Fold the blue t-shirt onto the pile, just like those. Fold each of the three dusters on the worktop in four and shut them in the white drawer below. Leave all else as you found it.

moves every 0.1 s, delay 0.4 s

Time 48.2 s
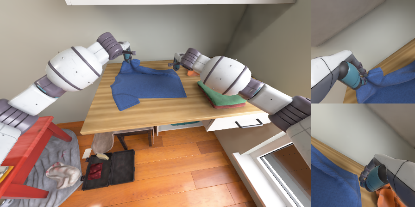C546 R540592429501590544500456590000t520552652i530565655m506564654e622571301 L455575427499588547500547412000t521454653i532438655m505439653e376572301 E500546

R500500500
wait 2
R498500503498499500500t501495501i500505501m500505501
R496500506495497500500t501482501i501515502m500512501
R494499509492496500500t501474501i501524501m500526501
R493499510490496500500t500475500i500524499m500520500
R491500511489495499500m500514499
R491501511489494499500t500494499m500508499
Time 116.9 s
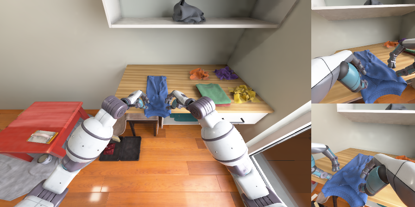C546 R522623366454585526501471596020t521538653i530578655m506578654e605641245 L485623366546585525499528404019t521462653i530422655m506422655e392637252 E500546

R508501475514502498500t500490500i500509500m500509500 L492502475515499502500t501510500i500490500m500490500
R506504476514502498500 L493505476514498502500t500507500e501506449
R504507478513502498500 L495507478513498502500e506506451
R503509479512501498500 L496509480512499502500e512507451
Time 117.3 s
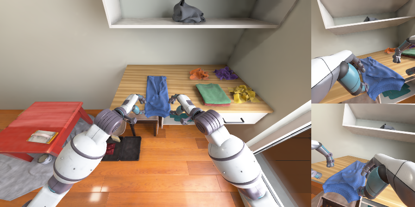C546 R527618357457579544501452587045t521526653i530591655m506591654e609643229 L481618357543579543499548412044t521474653i530410655m506410655e387640237 E500546

R503511481512501499500 L497512481511499502500e516508451
R503512483511501499500 L498513483511498501500e519507454
R502513485509502499500 L499512485510498501500e521506458
R501511488508501499500 L499511488508499501500e521505464
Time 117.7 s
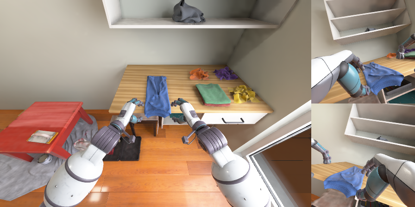C546 R529620348461570559501436577060t521518653i530598655m506598654e607645208 L479620348541570558499564423060t521482653i530402655m506402655e387642217 E500546

R500508492505501499500 L499508493
L500504498502500500500
hold
hold
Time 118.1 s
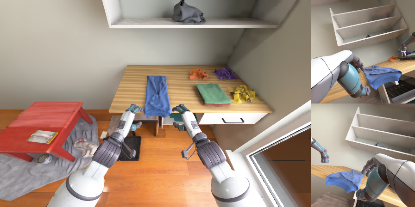C546 R530624341463562569501425567060t521518653i530598655m506598654e601645191 L478623342539562569499575433060t521482653i530402655m506402655e393645199 E500546

L500500500
hold
R500502501502500500500t500497500i500503500m500502500 L500502500501500500500t500502500i500498500m500498500
R500506502504500500500t500494500i500506500m500506500 L500506501504499500500t500506500i500495500m500495500
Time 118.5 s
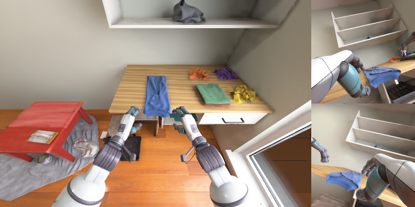C546 R530625340464560572500423564060t521518653i530598655m506598654e597646185 L478625341539560570499577436060t521482653i530402655m506402655e397645193 E500546

R500510502507500500500t500491500i500509500m500509500 L500511502507499501500t500509500i500492500m500492500
R500512502509500500500i500507500 L501513502509499501500t500508500i500492500m500492500
R500513504510501500500m500504500 L501513504510499500500
R500513506511501500500 L501513506511499500500
R500513508512501500500 L501513507511499501500
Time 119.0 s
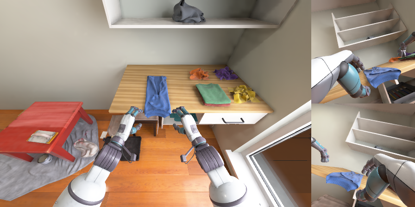C546 R530626340464558573500422562066t521515653i530601655m506601654e596646184 L478626341538558572499578437065t521484653i530400655m506399655e399646191 E500546

R500512509511500500500 L501512508511499501500
R498511511510501500500 L502511511510499500500
R497509515509501500500 L504510515509499500500
R496508518508501500500 L505508518508499500500
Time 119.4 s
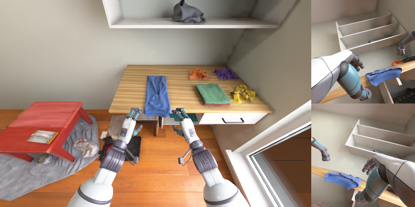C546 R530630342464547581500414551079t521508653i530608655m506608654e587648180 L478630343537547580500586449080t521492654i530392655m506392655e413649184 E500546

R495506519507501500500 L507506519507499500500
R494504516505501500500 L508504516505499500500
R492501513503500500500 L509501513503500500500
R491500510502500499500 L509500510502500500500
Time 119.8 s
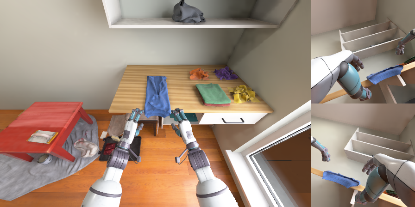C546 R529634347465534587501407537079t521508653i530608655m506608654e577651182 L479634348536535587500593463080t521492654i530392655m506392655e430653183 E500546

R491499508 L510499508
R491499506501500500500 L511498506501500500500
R491498505 L510498505
R492498503 L508499503
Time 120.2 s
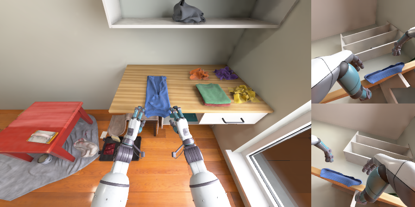C546 R527635354466527590501404529079t521508653i530608655m506608654e570654188 L482635354535528589500595470080t521492654i530392655m506392655e440655189 E500546

hold
R499499500
hold
R500500500
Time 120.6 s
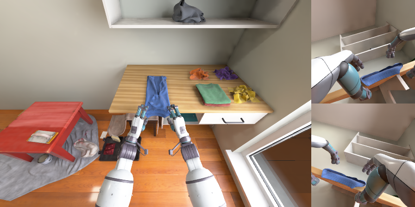C546 R523635357466526591500404528079t521508653i530608655m506608654e567655192 L486635357535526590500596472080t521492654i530392655m506392655e444656192 E500546

Rt501504500i500496500m500497500 Lt500497500i500503500m500504500
Rt501505500i500495500m500495500 Lt500495500i500504500m500505500
Rt500505500i500495500m500495500 Li500504500m500505500
Rt500504500i500495500m500495500 Lt500496500i500504500m500505500
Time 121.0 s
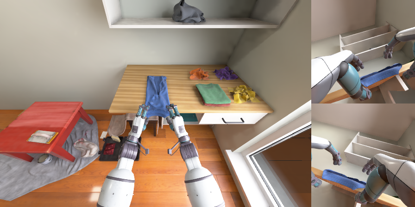C546 R522634358466526591500404528079t521508653i530608655m506608654e566655192 L487635358535526590500596472080t521492654i530392655m506392655e445656192 E500546

Rt500504500i500495500m500495500 Lt500497500i500504500m500505500
Rt500504500i500495500m500495500 Lt500497500i500505500m500505500
Rt500504500i500495500m500495500 Lt500497500i500505500m500505500
Rt500504500i500495500m500495500 Lt500497500i500505500m500505500
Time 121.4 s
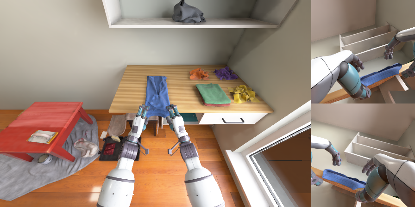C546 R522634358466526591500404528069t521513653i530603655m506603654e566655192 L487635358535526590500596472071t521488654i530396655m506397655e445656192 E500546

Rt500504500i500495500m500495500 Lt500496500i500505500m500505500
Rt500504500i500495500m500495500 Lt500496500i500505500m500505500
Rt500504500i500495500m500495500 Lt500496500i500506500m500506500
Rt500504500i500495500m500495500 Lt500496500i500506500m500506500
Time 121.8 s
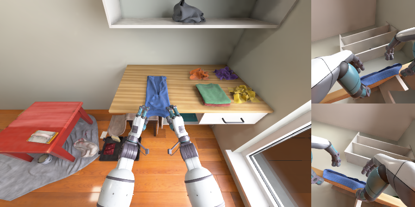C546 R522634358466526590500404528058t522518653i530596655m506597654e566655192 L487635358535526590500596472061t521484654i530402655m506403655e445656192 E500546

Rt500504500i500495500m500495500 Lt500495500i500506500m500506500
Rt500504500i500495500m500496500 Lt500495500i500506500m500506500
Rt500505500i500495500m500496500 Lt500495500i500506500m500506500
Rt500505500i500495500m500496500 Lt500495500i500506500m500506500
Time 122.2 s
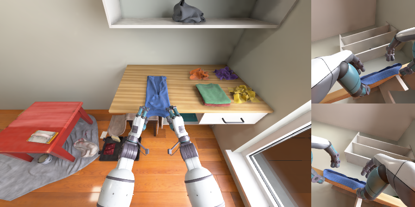C546 R522634358466526590500404528047t522523653i530590655m506590654e566655192 L487635358535526590500596472050t521480654i530409655m506410655e445656192 E500546

Rt500505500i500495500m500496500 Lt500494500i500506500m500506500
Rt500505500i500495500m500495500 Lt500494500i500506500m500506500
Rt500505500i500495500m500496500 Lt500494500i500506500m500506500
Rt499505500i500495500m500495500 Lt500494500i500506500m500506500
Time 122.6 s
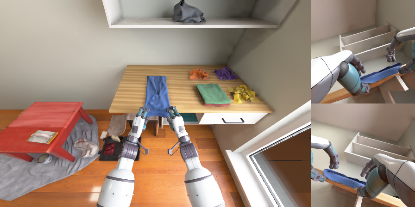C546 R522634358466526590500404528036t522528653i530583655m506585654e566655192 L487635358535526590500596472036t522474654i530417655m506418655e445656192 E500546

Rt499505500i500495500m500495500 Lt500494500i500506500m500506500
Rt500505500i500495500m500495500 Lt500494500i500507500m500506500
Rt500505500i500494500m500495500 Lt500494500i500507500m500506500
Rt500506500i500494500m500495500 Lt500494499i500507499m500506499
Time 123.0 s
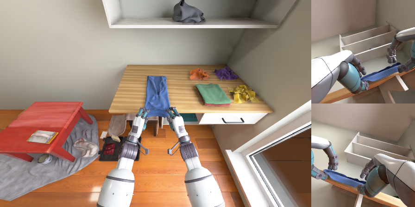C546 R522634358466526590500404528024t522534653i530577655m506579654e566655192 L487635358535527590500596472022t522467654i530424655m506426655e445656192 E500546

Rt500505500i500494500m500495500 Lt499494499i500507499m500506499
Rt500506500i500494500m500495500 Lt499494499i500506499m500506499
Rt500506500i500494499m500495500 Lt500495500
Rt500506500i500494499m500495500 Lt500496500m500502499
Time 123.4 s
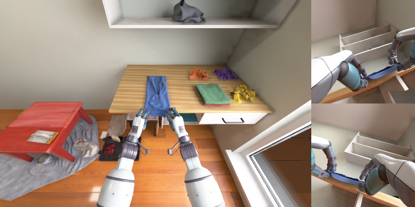C546 R522634358466526590500404528011t521540653i530570655m506572654e566655192 L487635358535526590500596472006t522459654i530432655m506433655e445656192 E500546

Rt500507499m500495500 Lt501487496i499509497m501506497
Rt500503499m500495500 Lt502476491i499516493m501510495
Rt501515495i499489496m500496498 L500500501t504468487i499522490m501513494
Rt502527491i499482493m500493496
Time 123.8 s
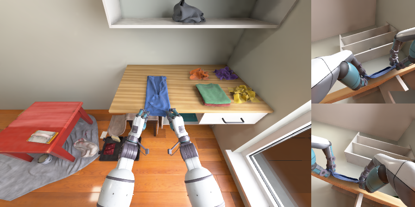C546 R522634358466526591500404528000t521545654i530565655m506566655e566655192 L487635358535526590500596472000t521457654i530436655m505436656e445656192 E500546

Rt504535486i498477490m501491494
hold
hold
hold
